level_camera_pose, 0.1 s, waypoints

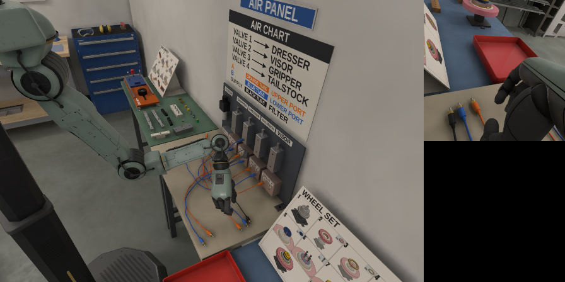R 88 819 647, 30 95 -8, -27 0 -96, 16, tips 22 31 129, 23 81 131, 8 52 90, -13 49 79. Base. Camera 889, 0 60 80, 100 -1 0
R522705412530595492473500404016t500500500i500500500m500500500r500500500 B500500500

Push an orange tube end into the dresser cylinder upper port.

R522712404529595490468500405018t499499500i499501499m500501500
